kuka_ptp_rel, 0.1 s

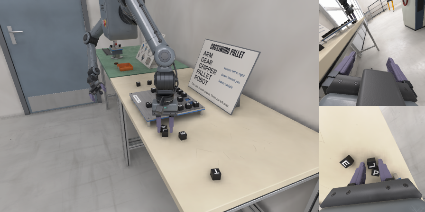R joints 46 118 -112 88 -28 21 2, 5 -744 873, 0 0 -100, -92 40 0, 38. L joints -47 35 -58 88 -18 32 -78, -191 -19 769, 8 -98 -20, -80 6 -60, 94. Torso joints 448. Base. Camera -263 -1388 1324, 32 84 -45, 93 -36 -2

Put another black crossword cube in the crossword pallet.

R: PTP_REL {A1 0.28, A2 -0.52, A3 -0.69, A4 -0.36, A5 0.50, A6 -0.11, A7 0.18}
